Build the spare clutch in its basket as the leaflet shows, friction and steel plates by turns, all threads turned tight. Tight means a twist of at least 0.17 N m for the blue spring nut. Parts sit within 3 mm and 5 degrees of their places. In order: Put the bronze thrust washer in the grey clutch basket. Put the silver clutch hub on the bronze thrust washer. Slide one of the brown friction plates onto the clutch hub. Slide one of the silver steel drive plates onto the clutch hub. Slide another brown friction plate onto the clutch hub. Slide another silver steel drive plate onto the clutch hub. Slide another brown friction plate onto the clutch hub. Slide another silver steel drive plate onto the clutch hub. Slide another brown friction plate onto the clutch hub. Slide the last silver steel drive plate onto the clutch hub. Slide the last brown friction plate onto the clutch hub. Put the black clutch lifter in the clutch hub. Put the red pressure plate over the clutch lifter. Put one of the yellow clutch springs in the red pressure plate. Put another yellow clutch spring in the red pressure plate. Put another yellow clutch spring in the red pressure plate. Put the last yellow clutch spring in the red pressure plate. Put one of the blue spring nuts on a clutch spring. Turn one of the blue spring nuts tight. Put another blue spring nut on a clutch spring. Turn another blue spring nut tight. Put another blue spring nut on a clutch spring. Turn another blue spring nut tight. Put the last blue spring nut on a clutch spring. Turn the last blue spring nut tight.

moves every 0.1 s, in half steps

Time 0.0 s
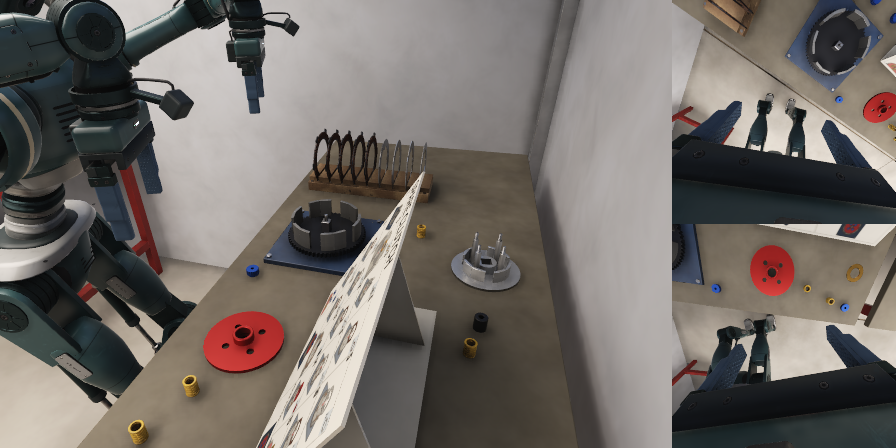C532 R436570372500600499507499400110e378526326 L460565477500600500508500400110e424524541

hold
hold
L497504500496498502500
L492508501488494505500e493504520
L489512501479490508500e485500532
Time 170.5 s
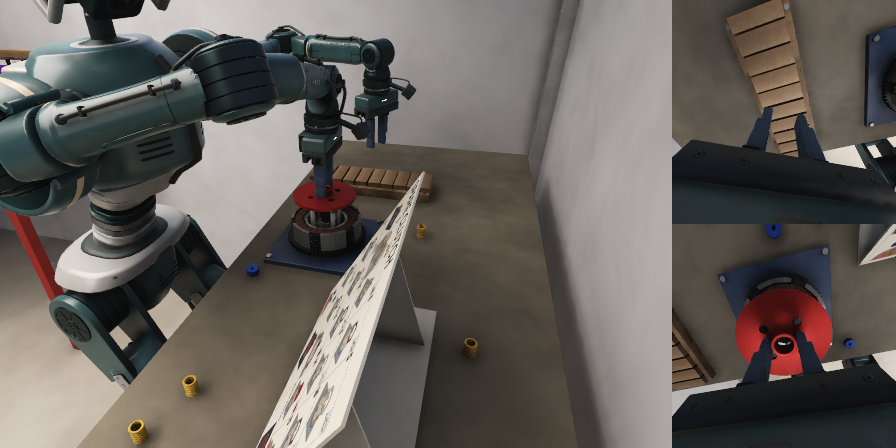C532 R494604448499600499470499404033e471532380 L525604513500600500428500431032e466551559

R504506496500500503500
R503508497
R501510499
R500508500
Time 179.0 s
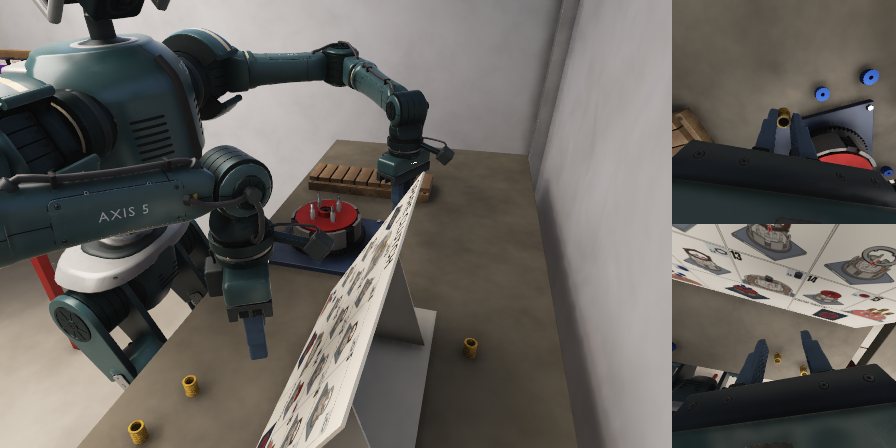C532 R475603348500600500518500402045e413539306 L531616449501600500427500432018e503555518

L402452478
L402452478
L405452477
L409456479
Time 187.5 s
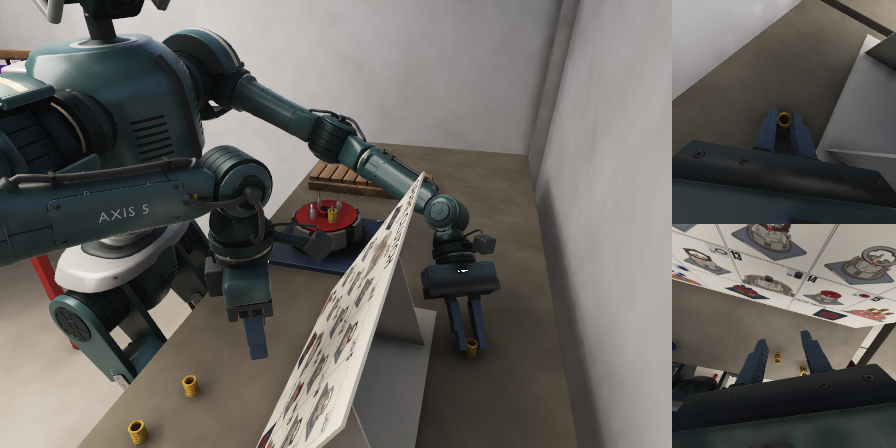C532 R475603348500600500519500402045e413539306 L551631367507564424401500490019e498581464

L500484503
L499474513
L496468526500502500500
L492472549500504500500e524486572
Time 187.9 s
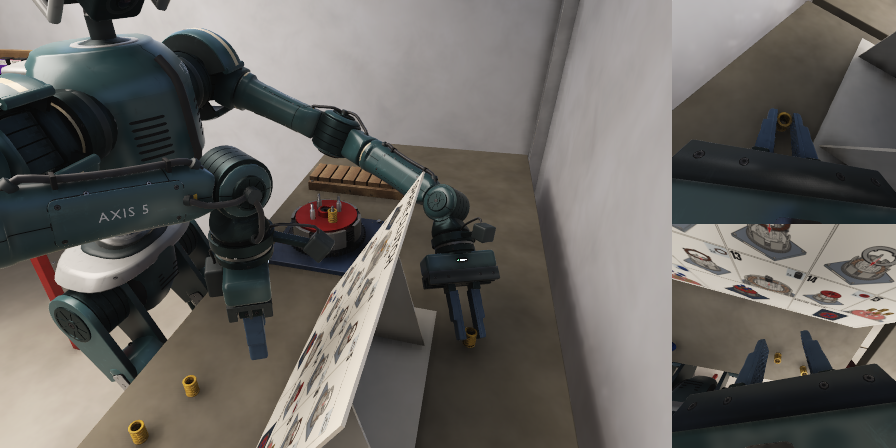C532 R475603348500600500519500402045e413539306 L550626370507564424400500490019e501580470

L486480573500504500500
L482490593500504500500
L479496602500506500500
L479498605499508501500
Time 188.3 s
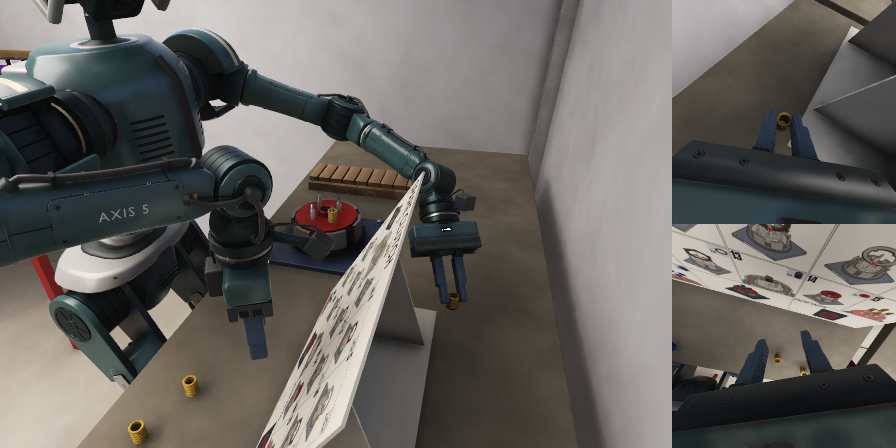C532 R475603348500600500519500402045e413539306 L547623388506564424400501493019e504579493

L479498605499506501500
L481500606500506500500e481496600
L481498606500506500500e475494595
L481498606500506500500e470490591
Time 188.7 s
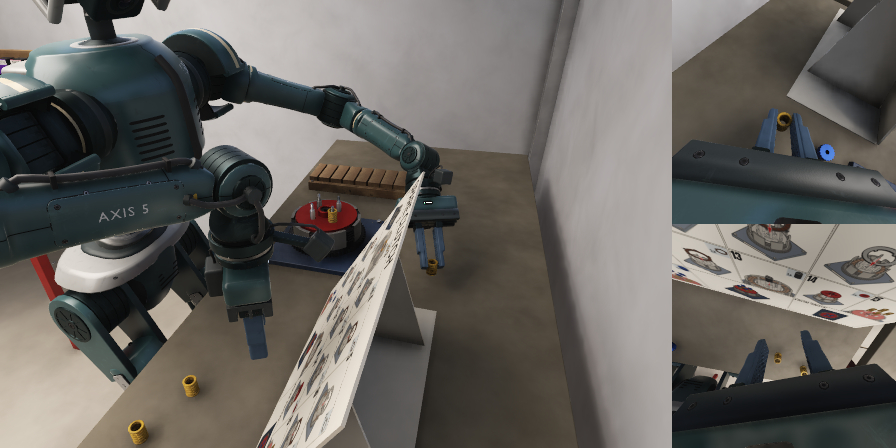C532 R475603348500600500519500402045e413539306 L542623411503564423400501497019e499579515

L479498605500506500500
L479500605500506500500
L481500600499506501500
L485506586499506501500
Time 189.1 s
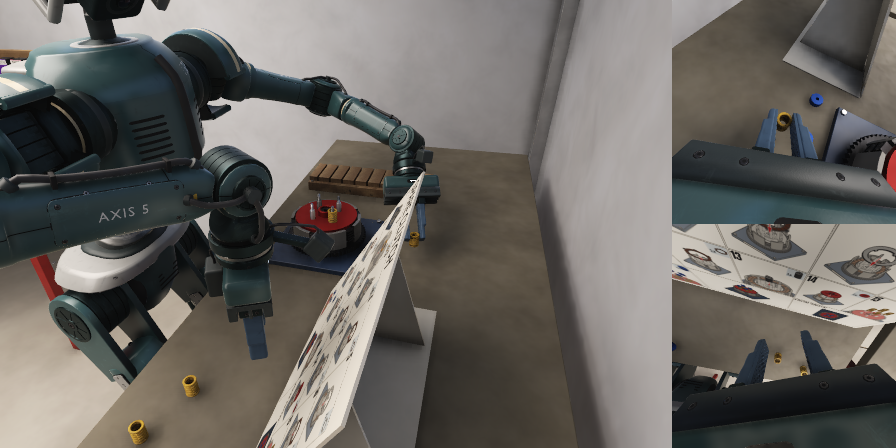C532 R475603348500600500519500402045e413539306 L538623433500564423400501501019e491577532

L488514567
L493524542500502500500
L496530523
L499526507
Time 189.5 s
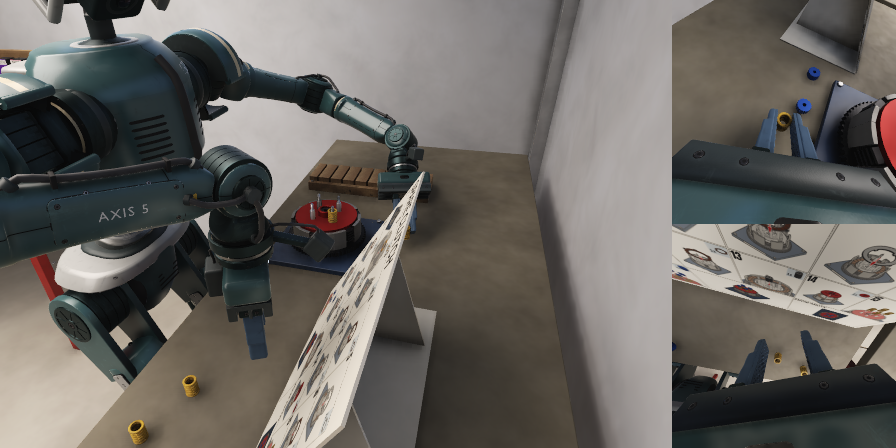C532 R475603348500600500518500402045e413539306 L536627444498563423400500503019e486577538

L501518501
hold
hold
L500500500
hold
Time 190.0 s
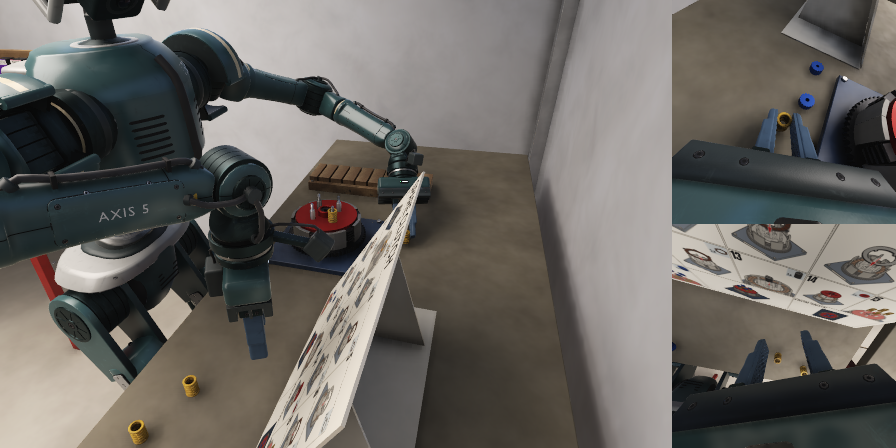C532 R475603348500600500519500402045e413539306 L536629444498564423400500503019e486578538

hold
L500502500
L500506500
L500508500
L500508500
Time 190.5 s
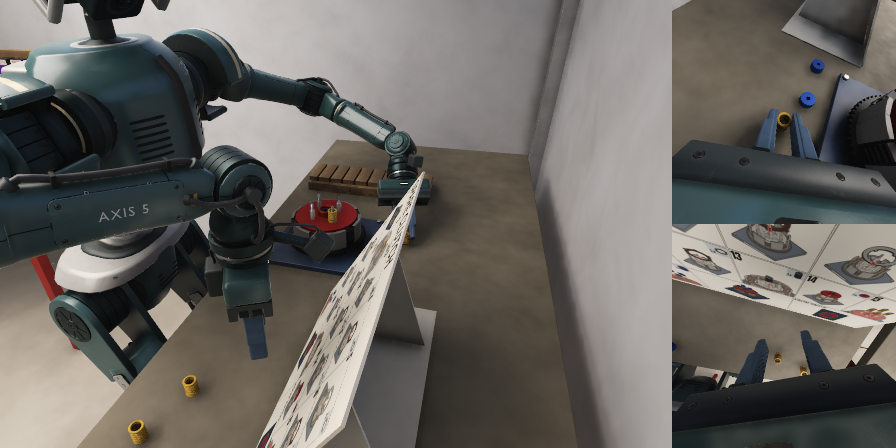C532 R475603348500600500519500402045e413539306 L536631444498564423400500503019e486579538

L500508500
L500510500
L500510500
L500500500
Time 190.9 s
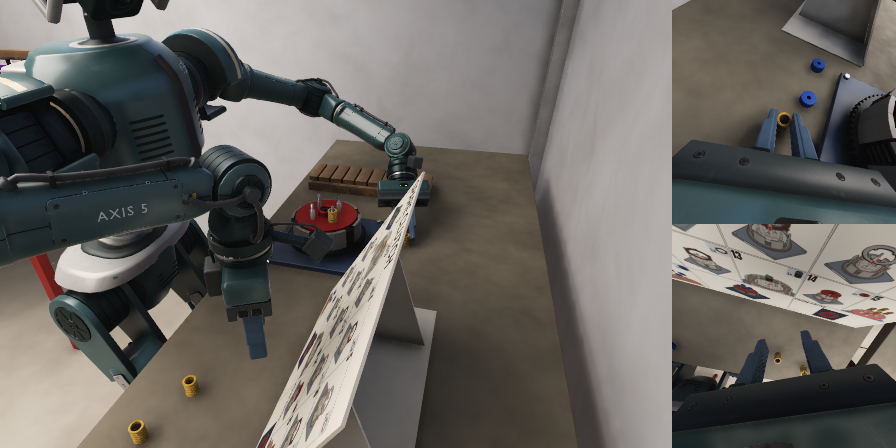C532 R474603348500600500519500402045e413538306 L536631444498563423400501503019e485580538

hold
hold
hold
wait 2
L500500500500500500523
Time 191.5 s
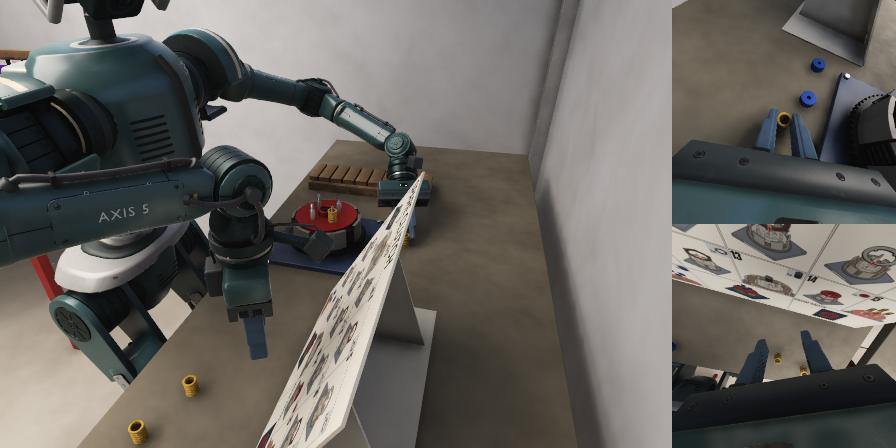C532 R475603348500600500519500402045e413539306 L536631444498564423400500503019e485579538

hold
hold
hold
hold
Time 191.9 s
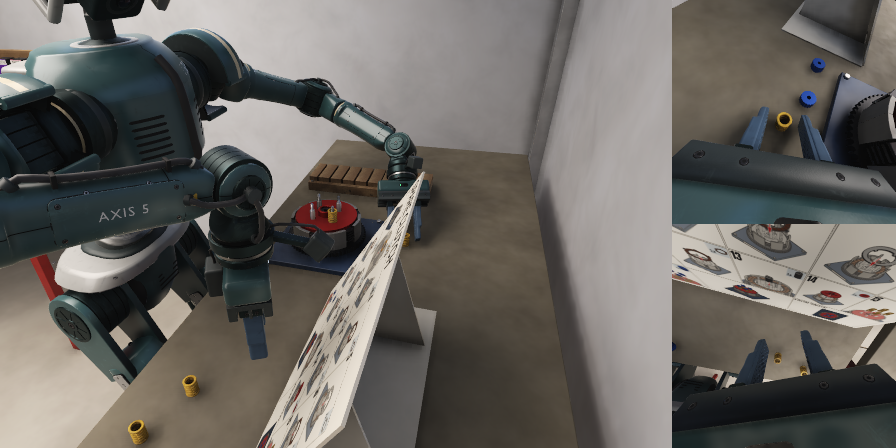C532 R475603348500600500518500402045e413539306 L536631444498564423400500503042e485579538

hold
L501498501
L500490503
L500480506
L501470508503502500500
